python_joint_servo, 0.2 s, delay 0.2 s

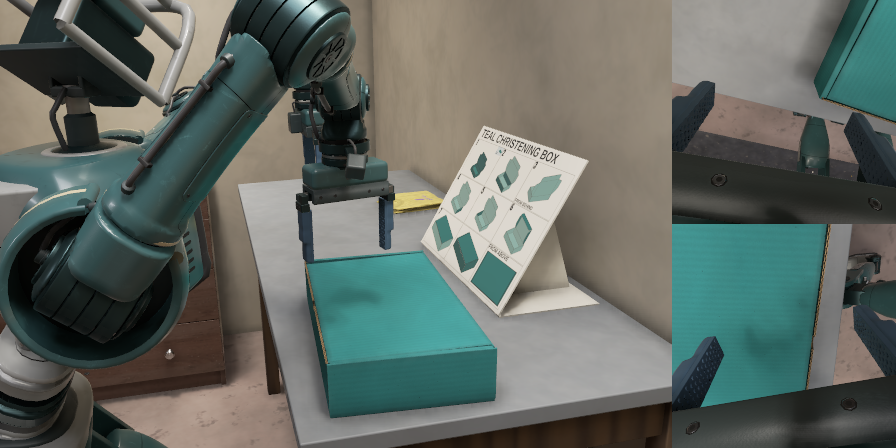R joints 141 12 -119 105 -42 69 -29, 360 -11 196, -1 0 -100, -99 -14 1, 108. L joints 120 68 -93 107 108 -110 41, 391 336 233, 1 0 -100, -1 -100 0, 107. Torso joints 271. Base. Camera 148 -862 497, 22 93 -29, 97 -24 -4
right.servo_j([2.457, 0.202, -2.084, 1.824, -0.727, 1.206, -0.499])
right.gripper.move(0.108)
left.servo_j([2.096, 1.181, -1.630, 1.863, 1.887, -1.912, 0.721])
left.gripper.move(0.107)
torso.move(0.271)
base.move(0.000, 0.000, 0.000)

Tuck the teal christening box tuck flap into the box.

right.servo_j([2.489, 0.345, -2.017, 1.837, -0.739, 1.357, -0.771])
left.servo_j([2.098, 1.179, -1.629, 1.861, 1.888, -1.915, 0.722])
torso.move(0.270)
